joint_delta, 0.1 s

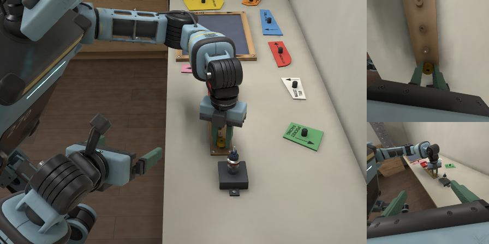R joints 75 44 -7 114 -66 84 -33, 465 -195 270, 9 93 -36, 100 -7 6, 110. L joints 109 34 -77 92 -100 96 145, 555 176 30, 0 0 -100, 100 -2 0, 24. Torso joints 337. Base. Camera 810 -883 884, -26 77 -59, 95 32 -1

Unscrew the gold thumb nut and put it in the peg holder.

L501500500501500501501510 B500500500
